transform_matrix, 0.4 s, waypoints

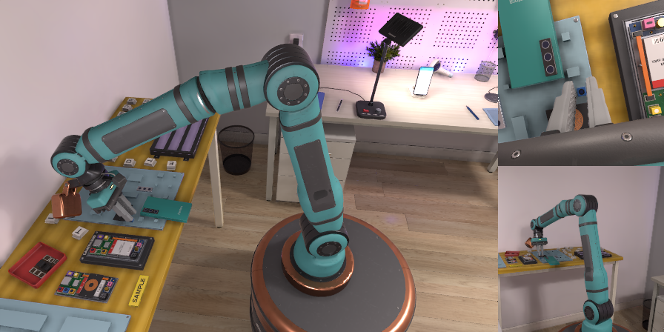R 588 266 36, -42 -8 -91, -19 98 0, 14. Camera 63 769 809, 24 -70 -67, -95 -32 0
matrix: -0.889 -0.190 -0.416 0.588 -0.173 0.982 -0.077 0.266 0.423 0.004 -0.906 0.036; gripper: 0.014

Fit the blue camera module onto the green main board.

matrix: -0.890 -0.190 -0.415 0.588 -0.172 0.982 -0.080 0.264 0.422 0.000 -0.906 0.022
